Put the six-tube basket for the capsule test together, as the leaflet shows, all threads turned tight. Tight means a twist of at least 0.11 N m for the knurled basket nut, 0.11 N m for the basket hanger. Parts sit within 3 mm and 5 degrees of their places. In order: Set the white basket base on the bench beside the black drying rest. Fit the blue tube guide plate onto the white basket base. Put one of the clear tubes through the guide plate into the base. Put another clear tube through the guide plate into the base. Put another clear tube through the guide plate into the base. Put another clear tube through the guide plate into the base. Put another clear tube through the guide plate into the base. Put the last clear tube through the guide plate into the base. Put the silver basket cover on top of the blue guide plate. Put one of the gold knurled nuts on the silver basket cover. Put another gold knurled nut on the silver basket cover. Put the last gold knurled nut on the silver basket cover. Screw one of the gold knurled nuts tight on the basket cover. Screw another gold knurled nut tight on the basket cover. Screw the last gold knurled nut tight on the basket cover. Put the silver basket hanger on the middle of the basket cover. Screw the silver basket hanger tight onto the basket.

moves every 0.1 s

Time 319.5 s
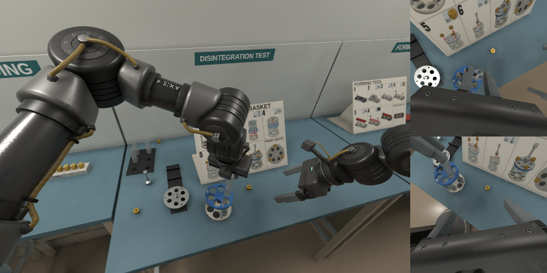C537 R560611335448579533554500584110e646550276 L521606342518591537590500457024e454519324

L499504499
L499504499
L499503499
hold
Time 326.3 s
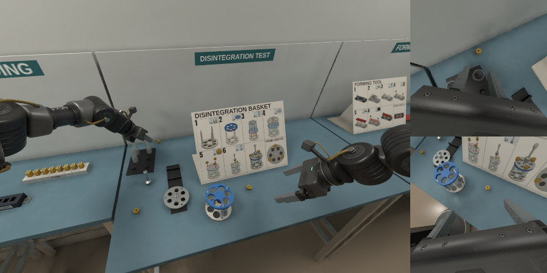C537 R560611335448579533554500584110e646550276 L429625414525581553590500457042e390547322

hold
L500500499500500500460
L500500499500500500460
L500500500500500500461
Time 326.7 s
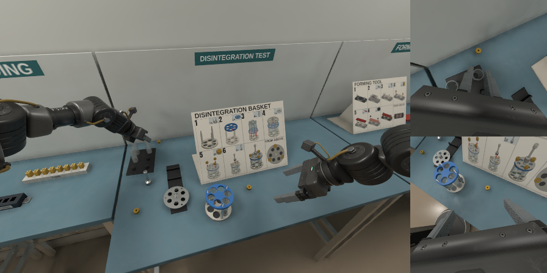C537 R560611335448579533554500584110e646550276 L429625414525581553590500457024e390547322

L500499500
hold
L500500500
L500501500
hold
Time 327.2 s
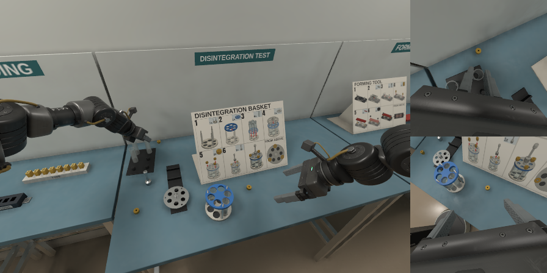C537 R560611335448579533554500584110e646550276 L429625414525581553590500457024e390547322

hold
L500492500
L501481499
L506465495500502500500
L514457489499504501500
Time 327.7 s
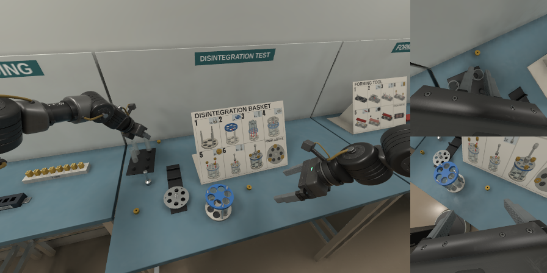C537 R560611335448579533554500584110e646550275 L430619413526581552590500456024e390543321

L528464478498507502500
L541477469498510502500e503475496
L549489464498512502500
L550493462497513502500
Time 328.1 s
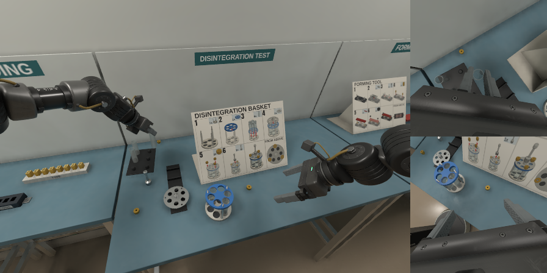C537 R560611335448579533554500584110e646550276 L441608405529583549585501448024e390533319

L550494462497513503500
L549494462497512502500
L551494461498512502500
L550494461498513502500
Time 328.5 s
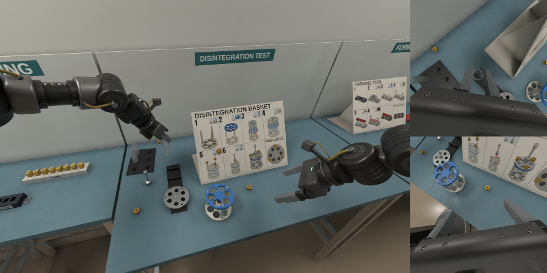C537 R560611335448579533554500584110e646550276 L460606390533585540575502434024e395529320

L550494462497513502500e524486506
L549494462497513502500
L550494462497512502500
L549494462498512502500
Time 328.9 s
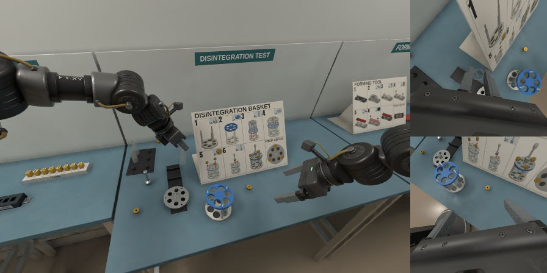C537 R560611335448579533554500584110e646550276 L482603373537588531561502421024e404524323

L549494462498512502500
L549494461498513503500
L549494462498513503500e540487504
L549494462498512502500e541487502
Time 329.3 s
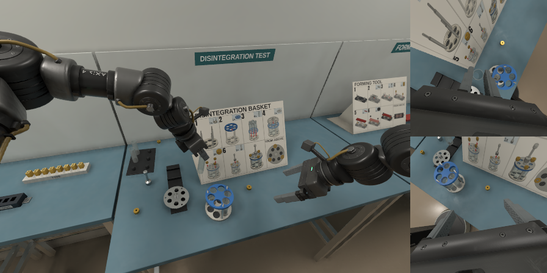C537 R560611335448579533554500584110e646550276 L501601358538590522547502412024e418520325

L548496462497512502500
L543501465497511502500
L528509477498508501500
L514515490
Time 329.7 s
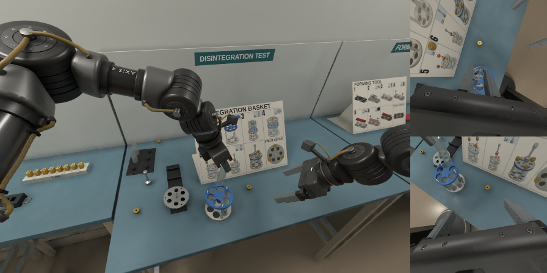C537 R560611335448579533554500584110e645550276 L518601345538591514534500406024e433518326

L502513498
hold
L499501500
hold
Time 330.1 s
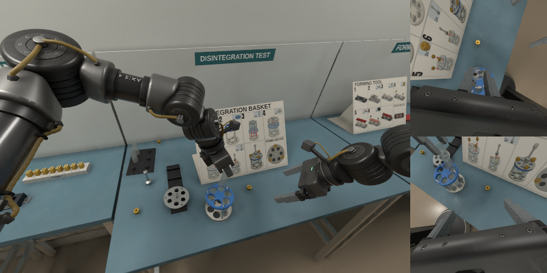C537 R560611335448579533554500584110e646550275 L519605344539591513533499406024e434520326

hold
hold
hold
L499502500
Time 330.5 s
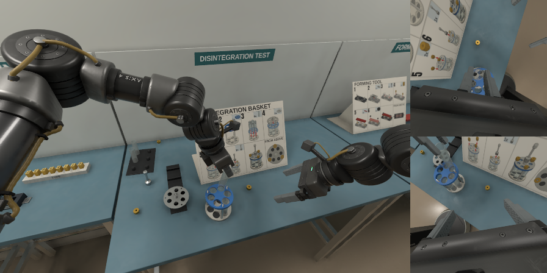C537 R560611335448579533554500584110e645550276 L518605344539591513533499406024e434520327

L499504500
L500505500
L502503501
L502502501
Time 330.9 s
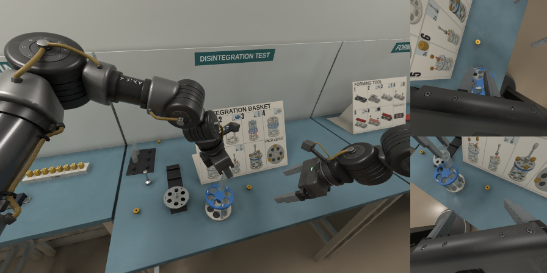C537 R560611335448579533554500584110e646550276 L519606344539591513533499406024e434521327

L501502500
L500503499
L499504499
hold
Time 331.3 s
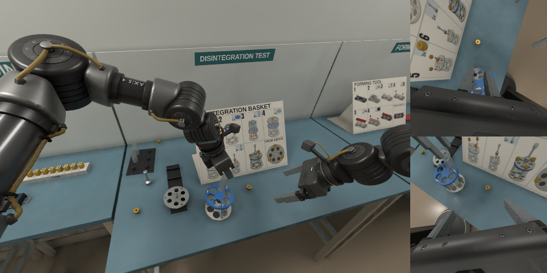C537 R560611335448579533554500584110e646550276 L519608344539591513533500406024e434522327

hold
hold
L497502498502500496500
L494504497503500492500
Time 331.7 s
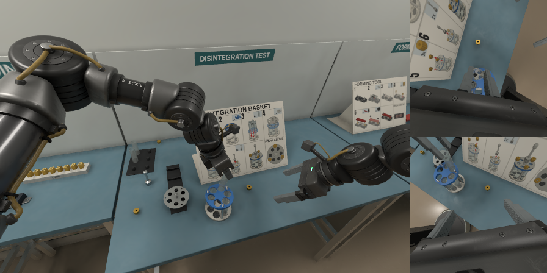C537 R560611335448579533554500584110e645550276 L518608344540591514533500406024e433523328

L491510497504500489500
L491514497504500489500
L493520498504500491500
L497523499503500494500
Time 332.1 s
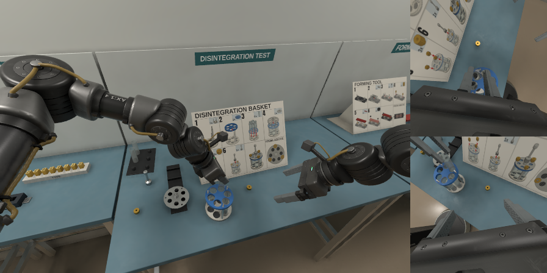C537 R560611335448579533554500584110e646550276 L516612343551584518533500406024e422531329

L499523499e494519504
L500518500e500513503
L500512500e501508502
L500508500e501505501
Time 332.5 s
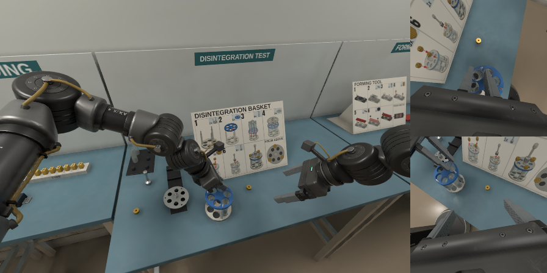C537 R560611335448579533554500584110e646550276 L515621343554582520533501406024e421538331

hold
L500502499
hold
hold
hold
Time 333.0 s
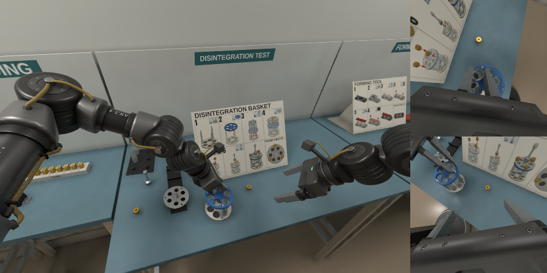C537 R560611335448579533554500584110e646550276 L515622343554582520533501406024e421538331

L500501500
L501502500
L501503500
L501504500500500500510
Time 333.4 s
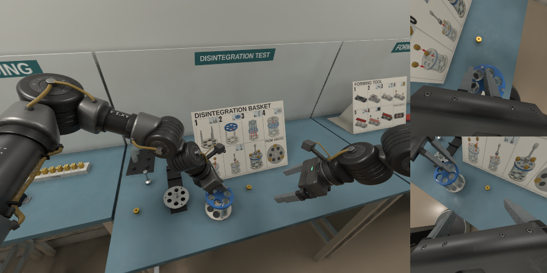C537 R560611335448579533554500584110e646550276 L515622343554582520533501406024e422538331

L500503500500500499508
L500501500
hold
hold
hold
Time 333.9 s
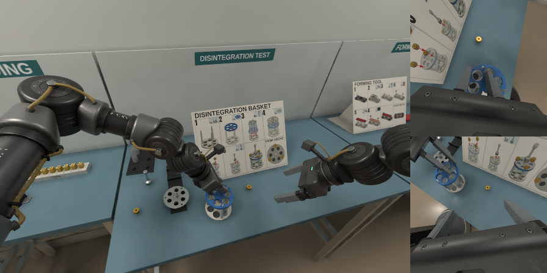C537 R560611335448579533554500584110e646550276 L515623343555581520533501406032e421540331

hold
L499491500
L495484503500499500510
L480482511500496500500
L463488520500493500500
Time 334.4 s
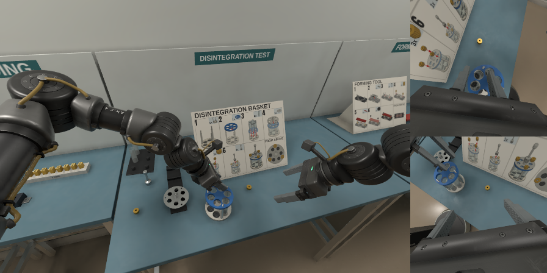C537 R560611335448579533554500584110e645550276 L513618345554581521535501406042e418536330

L450492528500491500500e457493488
L445497530500490500500
L445498531500489500500
L446498530500489500500
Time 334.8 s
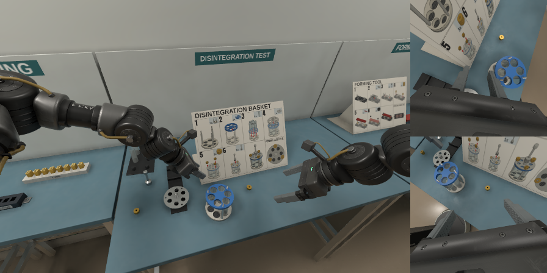C537 R560611335448579533554500584110e646550275 L493617356551581528547500412042e402535325

L446497530500490500500
L445498530500490500500e465500482
L445498530500490500500
L445498531500489501500
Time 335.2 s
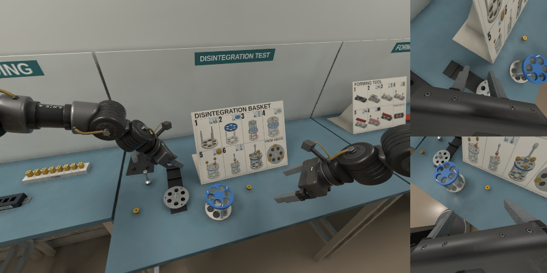C537 R560611335448579533554500584110e646550276 L472616368547581534559500419042e387536318

L446498530500489500500
L446498530500490500500
L446498529500490500500
L445498530500489500500e485499488
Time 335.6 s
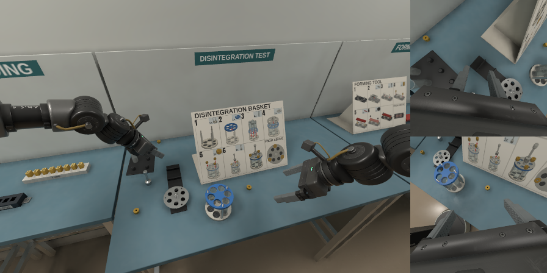C537 R560611335448579533554500584110e646550276 L453615378543581540568500427042e377538312

L446498530500489500500e488500490
L446497530500489501500
L449498527500490501500
L454498525500491500500
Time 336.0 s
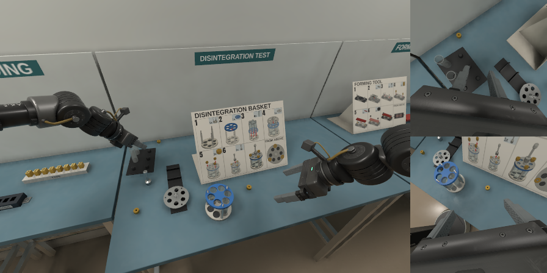C537 R560611335448579533554500584110e646550276 L430614391535582546579500439042e373538309

L461498521500493500500
L470498516501494500500
L483499510
L494500504
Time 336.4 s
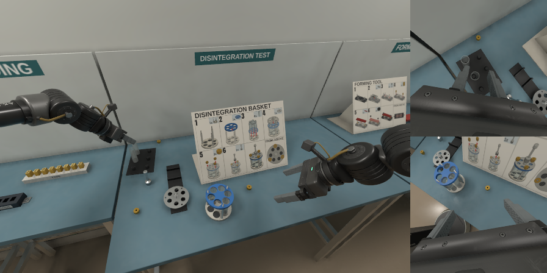C537 R560611335448579533554500584110e646550276 L417613398532581549584500445042e372540308

hold
hold
hold
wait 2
L501499500
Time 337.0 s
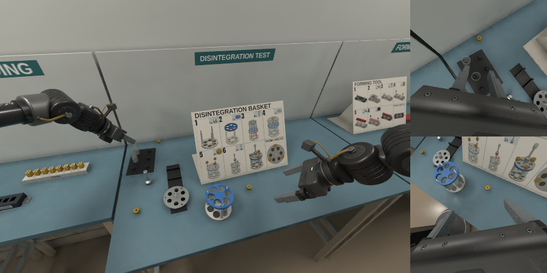C537 R560611335448579533554500584110e646550276 L417613398532581549584500445042e372540308

hold
hold
hold
L499505499
L499512499
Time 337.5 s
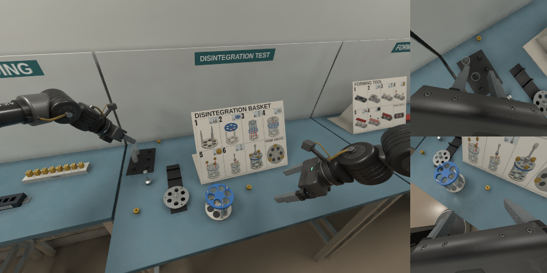C537 R560611335448579533554500584110e646550276 L417614398532581549584500445042e372540308

L498522499
L499526499
L499524499
L500515500
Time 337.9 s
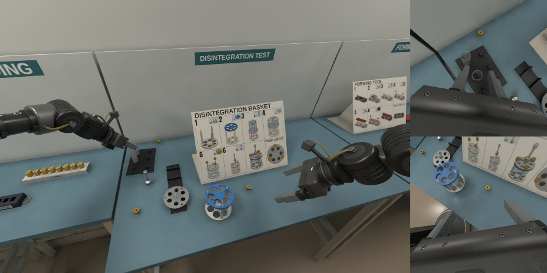C537 R560611335448579533554500584110e646550276 L417622397532581549584500445042e372545309

L500507500
hold
hold
L500500499499500500460
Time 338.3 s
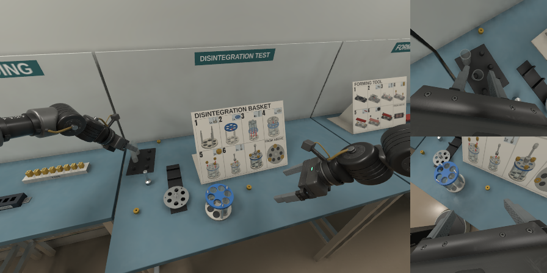C537 R560611335448579533554500584110e646550276 L417624398532581549584500445042e372546309

L500500500499500500460
L500499500500500500460
L500499500500500500469
hold
L500500500500500500500
